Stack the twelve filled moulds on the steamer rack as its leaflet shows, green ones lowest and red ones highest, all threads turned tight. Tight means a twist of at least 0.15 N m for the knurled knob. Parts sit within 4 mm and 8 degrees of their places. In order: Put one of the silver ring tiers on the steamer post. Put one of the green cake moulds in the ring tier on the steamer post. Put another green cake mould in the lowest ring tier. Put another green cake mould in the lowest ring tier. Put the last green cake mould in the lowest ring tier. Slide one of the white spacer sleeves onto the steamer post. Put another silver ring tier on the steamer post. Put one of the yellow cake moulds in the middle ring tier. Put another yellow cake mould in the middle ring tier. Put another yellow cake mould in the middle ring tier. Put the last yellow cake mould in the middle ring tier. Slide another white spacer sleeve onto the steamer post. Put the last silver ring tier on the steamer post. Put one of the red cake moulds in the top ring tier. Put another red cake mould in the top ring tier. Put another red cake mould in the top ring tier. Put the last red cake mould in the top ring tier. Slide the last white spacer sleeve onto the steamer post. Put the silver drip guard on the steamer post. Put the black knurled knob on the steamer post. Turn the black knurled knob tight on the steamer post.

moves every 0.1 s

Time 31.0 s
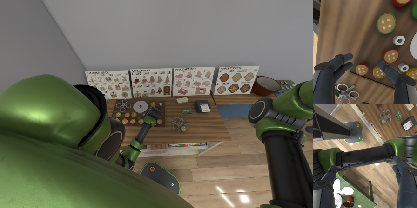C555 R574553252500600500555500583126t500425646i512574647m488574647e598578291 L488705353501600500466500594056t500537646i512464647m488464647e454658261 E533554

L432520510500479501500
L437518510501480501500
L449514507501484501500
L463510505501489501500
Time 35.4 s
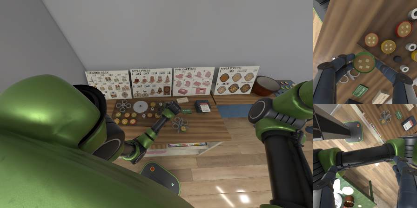C555 R574553252500600500555500583126t500425646i512574647m488574647e597578291 L522696357500600500451500587043t500530645i512470647m488470646e471658281 E533554

L569480499500498500500
L570481499500496499500
L570483499500496499500
L570490500500495499500
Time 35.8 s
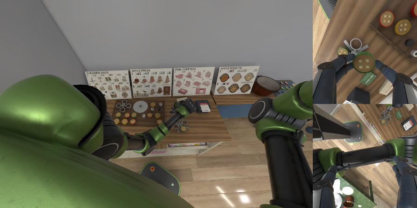C555 R574553252500600500555500583126t500425646i512574647m488574647e597578291 L544691357500600500448500586043t500530645i512470647m488470646e486653291 E533554

L567500499500495500500
L555520499500495500500
L540539499500496499500
L522554499
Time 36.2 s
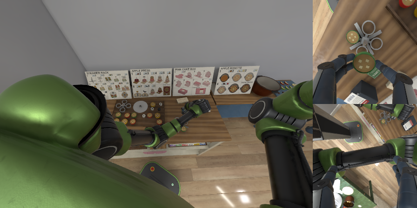C555 R574553252500600500555500583126t500425646i512574647m488574647e597578291 L564695357499600500444499583043t500530645i512470647m488470646e500645296 E533554

L510558499
L502549499
L499536499
L498520499
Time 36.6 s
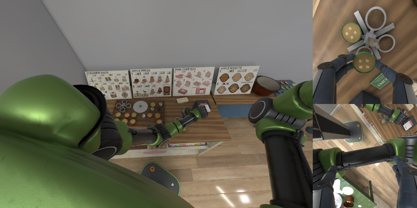C555 R574553252500600500555500583126t500425646i512574647m488574647e597578291 L567712357500600500443500582043t500530645i512470647m488470646e504643297 E533554

hold
L498502499500500500500
L498500499
hold
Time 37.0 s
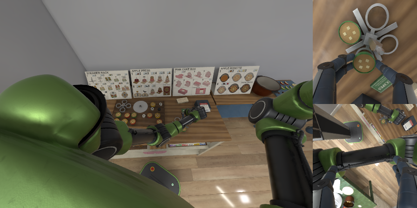C555 R574553252500600500555500583126t500425646i512574647m488574647e597578291 L566714357500600500443500582043t500530645i512470647m488470646e504643297 E533554

L499499500
hold
L499501500
L499504500
L500509500
L500513500
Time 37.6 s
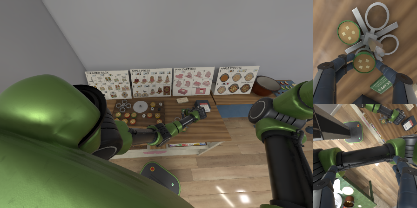C555 R574553252500600500555500583126t500425646i512574647m488574647e597578291 L566715357500600500443500582043t500530645i512470647m488470646e504643298 E533554

L499515499
L499513499
L499509499t500494499i500506499m500506499
Lt500499500i500501500m500501500
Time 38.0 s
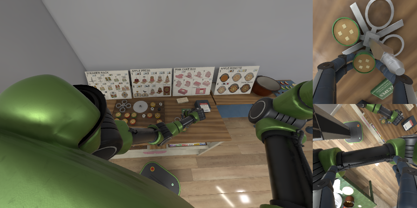C555 R574553252500600500555500583126t500425646i512574647m488574647e597578291 L567720357500600500443500582043t500530645i512470647m488470647e505642299 E533554

Lt500501500i500498500m500498500
Lt500502500i500497500m500497500
Lt500503500i500496500m500496500
hold
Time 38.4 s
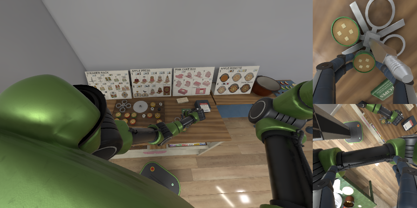C555 R574553252500600500555500583126t500425646i512574647m488574647e597578291 L567721357500600500443500582049t500533645i512467647m488467647e505642299 E533554

Lt500502500m500499500
Lt500502500
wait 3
L499492499
L499482499
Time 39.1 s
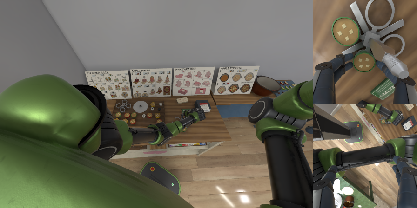C555 R574553252500600500555500583126t500425646i512574647m488574647e597578291 L567720357500600500443500582053t500535645i512465647m488466647e505642299 E533554

L499464499
L498449500
L495437500
L488433501
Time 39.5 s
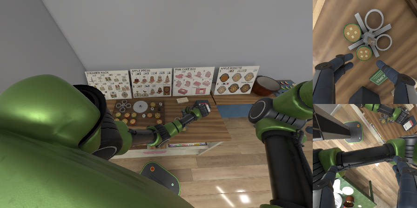C555 R574553252500600500555500583126t500425646i512574647m488574647e597578291 L566706357500600500443500582053t500535645i512465647m488466647e503644297 E533554

L471441502500501500500
L453454504500502500500t500502500i500499500m500498500
L437472506500503500500
L428487508
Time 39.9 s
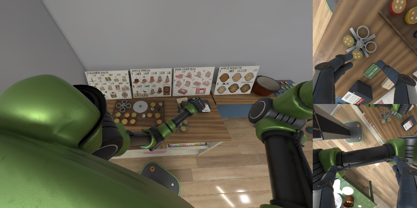C555 R574553252500600500555500583126t500425646i512574647m488574647e597578291 L552689359501600500445500583055t500537645i512465647m488464647e494649295 E533554

L424499508
L424505508
L425509507
L426511507
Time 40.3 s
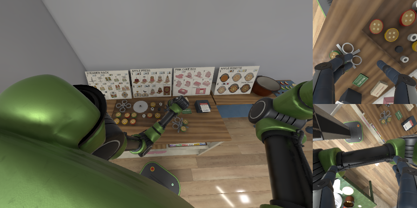C555 R574553252500600500555500583126t500425646i512574647m488574647e597578291 L528691362501600500445501584056t500537645i512464647m488464647e479655289 E533554

L426512507500499501500
L425513507500498501500
L425513507501496501500
L426513507501496500500
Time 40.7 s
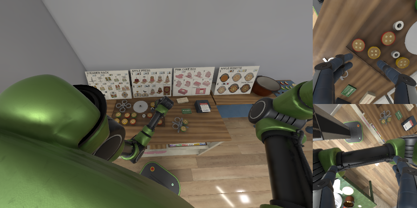C555 R574553252500600500555500583126t500425646i512574647m488574647e597578291 L504695365501600500443501582056t500537645i512464647m488464647e467658281 E533554

L426512507501495500500
L426512507500495500500
L426512507500494501500
L426513507500494501500
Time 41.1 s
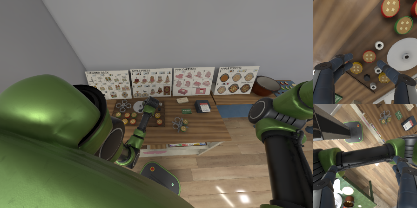C555 R574553252500600500555500583126t500425646i512574647m488574647e598578291 L480700368501600499439501579056t500537645i512464647m488464647e461659275 E533554

L426512508501494501500
L426513507501494501500
L426512507501494501500
L426512507501494501500
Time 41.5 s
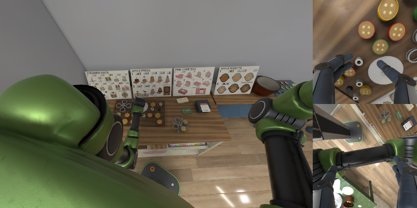C555 R574553252500600500555500583126t500425646i512574647m488574647e598578291 L456704371501600500433501575056t500537645i512464647m488464647e460659272 E533554

L426512507501495501500
L426512508501495501500
L426512508500496501500
L427512508500497501500
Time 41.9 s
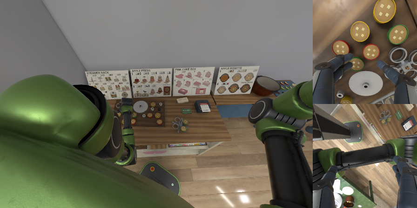C555 R574553252500600500555500583126t500425646i512574647m488574647e598578291 L432708373501600500430501571056t500537645i512464647m488464647e459659275 E533554

L428512507500498501500
L433511507501498501500
L446508505
L461506503
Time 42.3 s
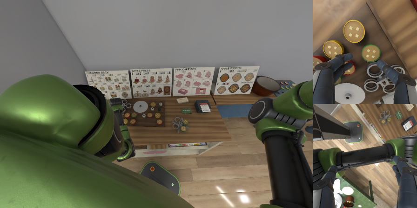C555 R574553252500600500555500583126t500425646i512574647m488574647e598578290 L412712376501600500428501570056t500537645i512464647m488464647e455658282 E533554

L478503502
hold
L497499500
hold
hold
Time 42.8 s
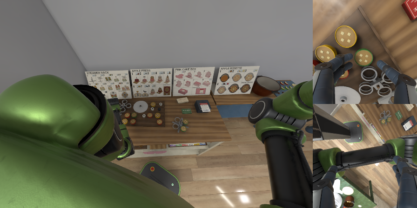C555 R574553252500600500555500583126t500425646i512574647m488574647e598578291 L408713376500600500428500570056t500537645i512464647m488464647e454658284 E533554

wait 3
L501499498
L502499498
hold
hold
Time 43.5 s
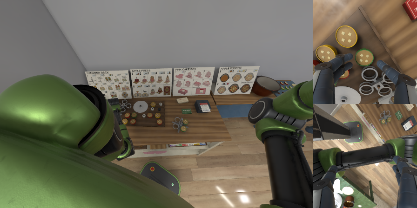C555 R574553252500600500555500583126t500425646i512574647m488574647e598578291 L408713376500600500428500570056t500537645i512464647m488464647e454658284 E533554

hold
L500502499
L500506499
L500513499
L500517499499500500500
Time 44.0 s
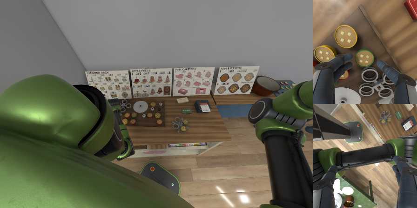C555 R574553252500600500555500583126t500425646i512574647m488574647e598578291 L408714376500600500428500570056t500537645i512464647m488464647e454658284 E533554

L500517499
L500513499
L500508499
hold
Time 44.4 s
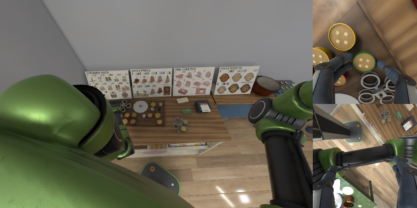C555 R574553252500600500555500583126t500425646i512574647m488574647e598578291 L408719376500600499428501570056t500537645i512464647m488464647e454658285 E533554

hold
Lt500496500i500504500m500504500
Lt500492500i500507500m500507500
Lt500496500i500503500m500503500
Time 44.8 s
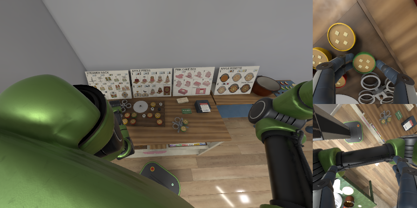C555 R574553252500600500555500583126t500425646i512574647m488574647e598578291 L408720376500600499428501570050t500534645i512467647m488467647e454658285 E533554

Lt500498500i500503500m500503500
Lt500498500
Lt500492499i500506499m500506499
Lt500487497i500510498m500510498
Lt500487497i500511498m500511498
L501498499t500487496i500512497m500512497
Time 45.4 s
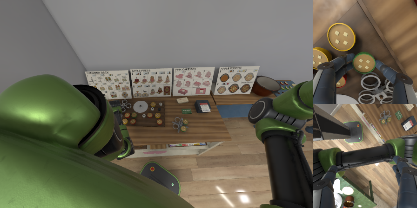C555 R574553252500600500555500583126t500425646i512574647m488574647e598578291 L408720376500600499428501570044t500530645i512470647m488469647e454658285 E533554

L501491499t500487497
L503483498501501500500
L515473497501504500500m500511498
L531468496500508500500
